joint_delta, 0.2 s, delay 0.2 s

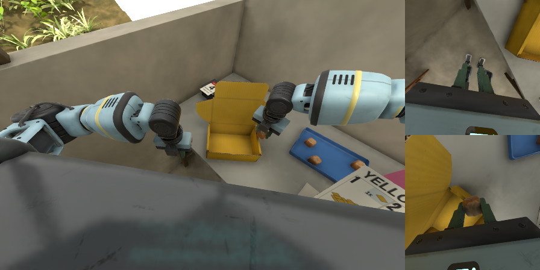R joints 115 32 -119 100 83 -68 105, 499 -188 120, 13 -12 -98, -58 -82 2, 34. L joints 81 40 -80 127 71 -96 88, 342 139 123, 0 0 -100, 6 -100 0, 24. Torso joints 479. Base. Camera 132 12 589, 55 9 -83, 16 -99 0

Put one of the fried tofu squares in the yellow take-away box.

R486391525481501529335499 L501500501501500500500500 B500500500
